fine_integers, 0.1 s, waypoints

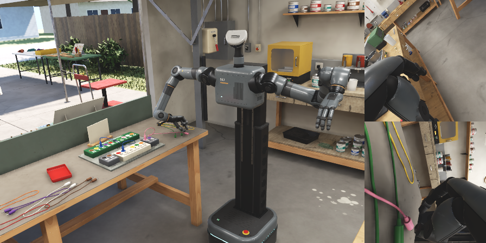R 125 -412 44, -20 66 -72, -97 -5 23, 9, tips 17 28 124, 25 64 125, 6 43 74, -13 40 67. L 332 635 359, 0 0 -100, -100 0 0, 96, tips 17 13 122, 29 -106 123, 6 -107 125, -18 -107 121. Base. Camera 1761 1093 879, -69 -65 -33, -67 74 -6
12549,-41203,4399,-18291,18959,9461,902,1710,2824,12354,2507,6420,12471,560,4330,7445,-1311,4034,6704,33230,63505,35945,22212,-22216,1,9600,1683,1262,12196,2906,-10596,12350,560,-10687,12460,-1799,-10704,12098,0,0,0

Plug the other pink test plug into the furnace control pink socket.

12433,-39971,4197,-17484,19377,9209,898,1702,2835,12353,2479,6428,12469,560,4332,7455,-1321,4032,6714,33222,63543,35969,22212,-22216,5,9600,1683,1261,12197,2905,-10594,12350,560,-10686,12460,-1800,-10704,12098,-7,-1,-4
